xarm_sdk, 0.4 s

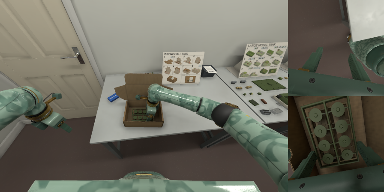R 466 -23 844, -1 17 -98, 100 0 -1, 93. L 326 388 954, 0 0 -100, -34 -94 0, 60. Base. Head 0 49. Camera 135 0 1399, 66 0 -75, 0 -100 0
right.set_servo_cartesian([465.5, -23.0, 844.5, -179.5, -10.0, 89.8])
right.set_gripper_position(720)
left.set_servo_cartesian([325.7, 387.7, 954.1, -179.9, -0.1, -20.2])
left.set_gripper_position(463)
base.move(0.0, 0.0, 0.0)
head.move(0.1, 48.7)

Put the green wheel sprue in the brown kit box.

right.set_servo_cartesian([465.1, -23.0, 828.3, -179.7, -10.1, 89.7])
right.set_gripper_position(683)
left.set_servo_cartesian([325.7, 387.6, 954.1, -179.9, -0.1, -20.2])
base.move(0.0, 0.1, 0.0)
